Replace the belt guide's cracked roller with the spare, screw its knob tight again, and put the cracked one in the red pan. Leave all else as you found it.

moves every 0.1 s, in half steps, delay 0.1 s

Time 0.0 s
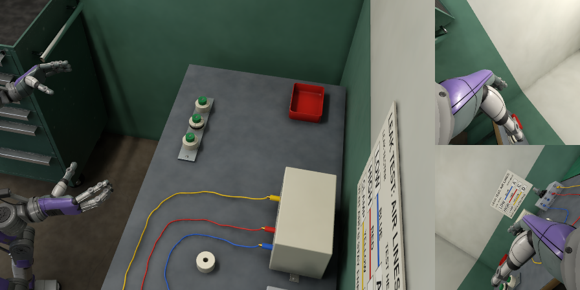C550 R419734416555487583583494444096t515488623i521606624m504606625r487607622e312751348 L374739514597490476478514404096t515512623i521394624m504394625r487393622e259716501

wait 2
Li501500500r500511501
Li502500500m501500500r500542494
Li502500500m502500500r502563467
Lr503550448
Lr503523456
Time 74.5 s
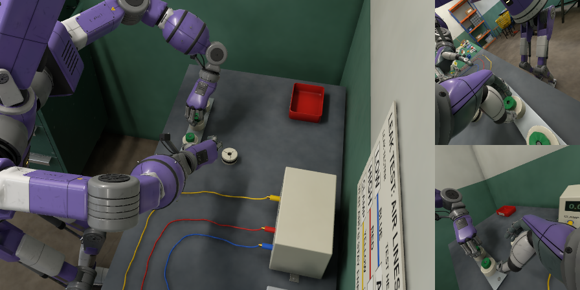C550 R487752458480564574596500526057t515510624i524582625m506583625r490540566e453677360 L483770503500600501538499593035t515478624i524428626m507428625r490460566e437686534

L498500499498388499500
L498500499499392497500
L496500499499406497500e433488536
L497498497499428497500
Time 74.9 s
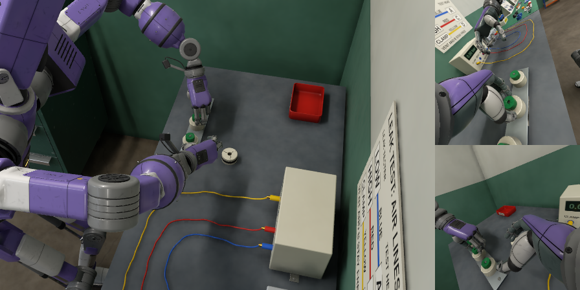C550 R487752458480564574596500526057t515510624i524582625m506583625r490540566e453677360 L483770503499600501459499591035t515478624i524428626m507428625r490460566e420682545

L500500496499458497500
hold
hold
hold
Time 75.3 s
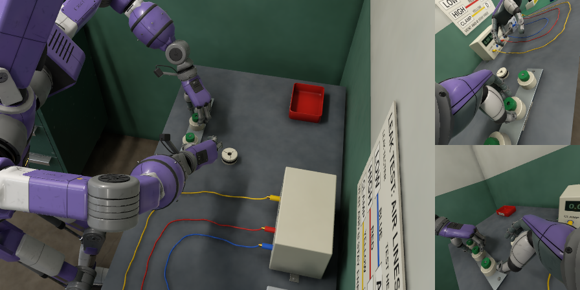C550 R487752458480564574597500526057t515510624i524582625m506583625r490540566e453677360 L483770502500600500437500577035t515478624i524428626m507428625r490460566e415680547

Lt500497500i500504500m500502500
Lt500495500i500506500m500505500
Lt500495500i500507500
L500500500500502500500t500498500i500507500m500505500
L500498500500506500500t500501500i500507500m500505500
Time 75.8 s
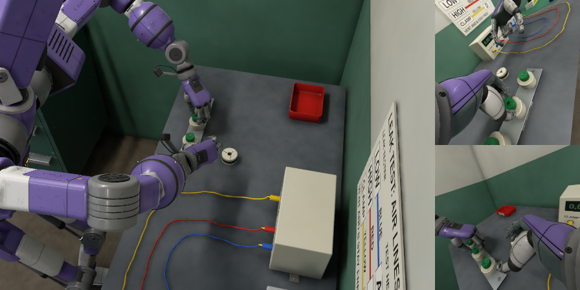C550 R487752458480564574596500526057t515510624i524582625m506583625r490540566e453677360 L483770502500600500437500578027t515475625i524434626m507433625r490460566e415680547

L500498500500512500500i499502499m500505500
L499500502500524500500i499501499m500505500
L499502502500544500500t500493499i499507498m500502499
L499502502502574501500t501482496i499513497m499506497r500500498
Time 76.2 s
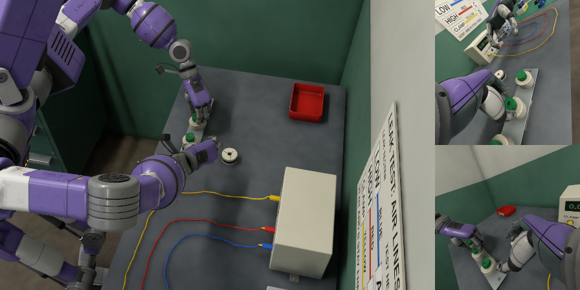C550 R487752457480564574597500526057t515510624i524582625m506583625r490540566e453677360 L484770502501600500448500585026t515476625i524434626m507437626r490460566e415682547

L497502501501600503500t502473491i498518494m499511494r500500497
L498500499499610502500t502473490i497520494m499513494
L500500500499614502500r500500497e582518442
L499500502500612500500r500500497e581508433
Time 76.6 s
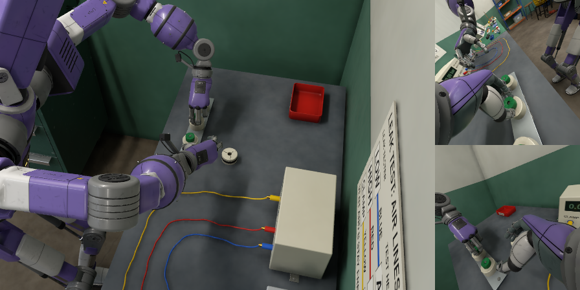C550 R487752458480564574597500526057t515510624i524582625m506583625r490540566e453677360 L483770502501600500518500598020t515472624i526436626m506437625r490460563e428684540

L499500502502612501500t504474491i495519493
L499500502503612499500r500500497
L501500503503612499500
L501500503502614501500
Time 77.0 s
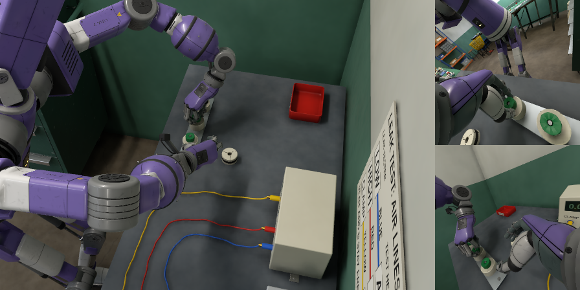C550 R487752457480564574597500526057t515510624i524582625m506583625r490540566e453677360 L483770502501600499585500553021t515472624i524436626m505437625r490459559e444686526

L501500503504612501500r500499498e531492454
L503500503503612499500
L503500503501614498500
L504500501501612498500r500499499e505474487
